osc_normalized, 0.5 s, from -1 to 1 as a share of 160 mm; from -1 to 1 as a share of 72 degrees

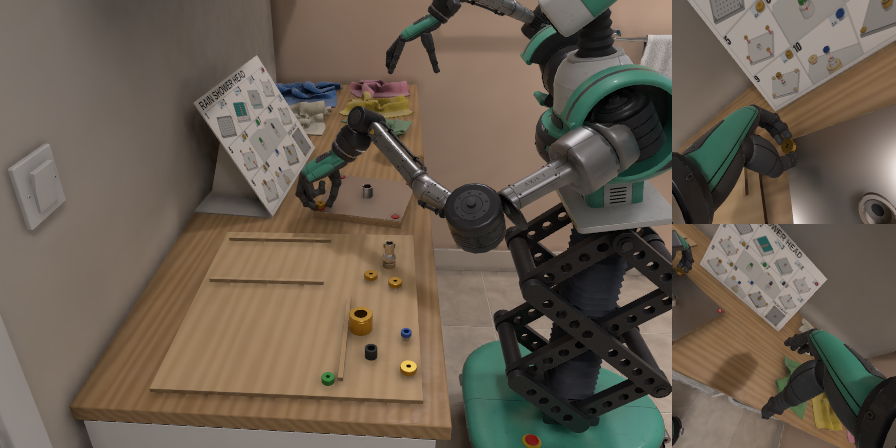R 400 -328 239, 0 0 -100, 100 0 0, 96, tips 15 -12 123, 21 106 124, 4 106 125, -13 107 122, -28 104 102. L 607 45 35, 0 -1 -100, -100 -3 0, 22, tips 19 -28 124, 24 -66 125, 6 -64 124, -9 -40 59, -22 -39 53. Base. Camera 446 1185 625, 10 -87 -49, -100 -10 -3

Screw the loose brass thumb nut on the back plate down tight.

[0.000, 0.000, 0.000, 0.000, 0.000, 0.000, -1.00, 0.000, 0.000, 0.000, 0.000, 0.000, 0.000, 0.000, 0.000, 0.000, 0.000, 0.000, 0.000, 0.000, 0.000, 0.000, -0.004, 0.003, -0.001, 0.001, 0.001, -0.139, 0.99, 0.009, -0.206, -0.085, -0.014, 0.107, -0.032, -0.006, 0.097, -0.043, 0.000, -0.003, -0.014, 0.005, -0.004, -0.007, 0.000, 0.000, 0.000]
